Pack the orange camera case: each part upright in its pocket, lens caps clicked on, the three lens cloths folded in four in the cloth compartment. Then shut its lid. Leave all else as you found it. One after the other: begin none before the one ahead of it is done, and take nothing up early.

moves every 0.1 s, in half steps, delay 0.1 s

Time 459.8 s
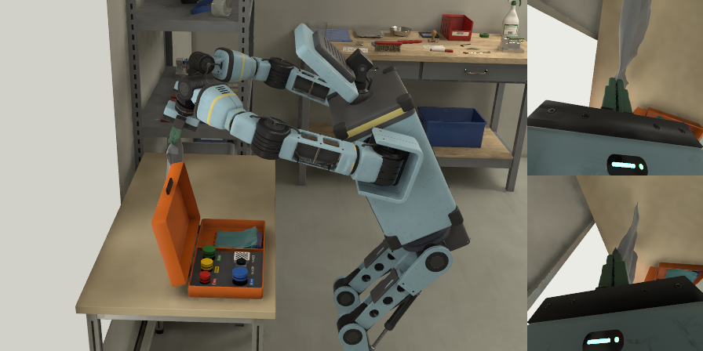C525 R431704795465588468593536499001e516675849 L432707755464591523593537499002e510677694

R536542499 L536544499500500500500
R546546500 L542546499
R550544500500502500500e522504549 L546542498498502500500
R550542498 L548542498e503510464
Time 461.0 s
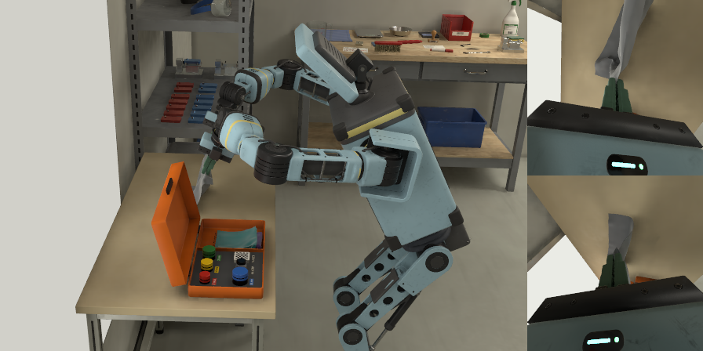C525 R458730794463587468592539500001e526682873 L460733754461590519592539500002e512687672

R550540498 L548540498496498500500
R552540498 L548542498
R552540498500500500500 L548540498498500502500
R550540498e513510516 L548540498498500502500
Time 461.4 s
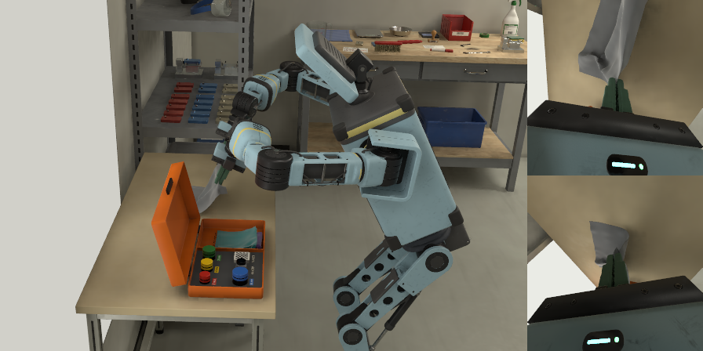C525 R469739795463587468592539500001e529685878 L470742754461591517592540500002e512690670

R550540498502500500500e510510514 L548542498
R550538498e512510512 L546540500496500500500e498512502
R550540498 L548540500e498510506
R546536498500500502500 L544534501
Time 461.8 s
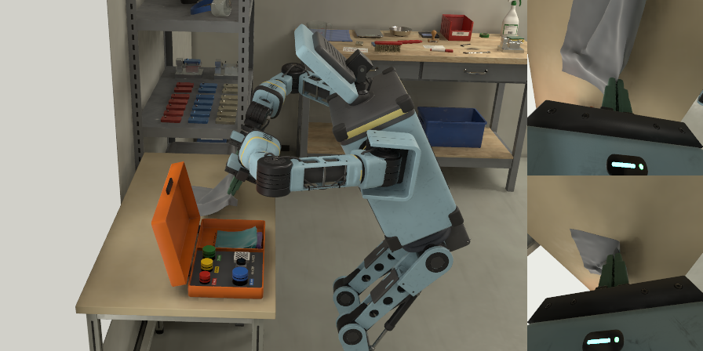C525 R478747794462587469592540500001e532688881 L480750754460590516592540500002e513694668

R544536499 L542536499498498500500
R538526499500502502500 L536526499498498502500
R536522499 L536524499
R532518499500500502500 L532520499500500502500
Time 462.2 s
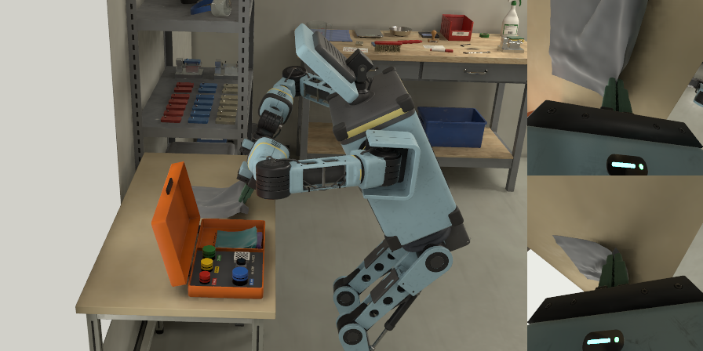C525 R489755794461587470591541499001e533692883 L490757754459590514591541499002e512697669

R528514499 L526516499
R520510501 L518510499
R512506500 L512506500
R504504500 L506504500
